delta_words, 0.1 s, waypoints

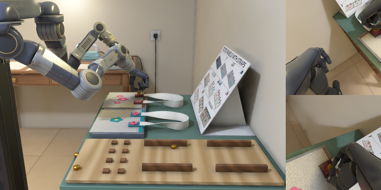R -23 429 1397, 0 100 0, 88 0 47, 0, tips 18 35 107, 19 53 108, 7 43 74, -10 40 66, -21 39 59. L -118 345 1599, 0 100 0, -100 0 5, 30, tips 16 -16 107, 16 -78 108, 6 -44 74, -10 -40 66, -21 -39 60. Base. Camera 473, 0 30 95, 100 1 0

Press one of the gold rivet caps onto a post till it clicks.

R down 4 tipaway 0t500505500i500498500m500500500r500500500l500500500 L near 1 tipaway 0 open 1t500501500i500500500m500500498r500500500l500500500 B500501500
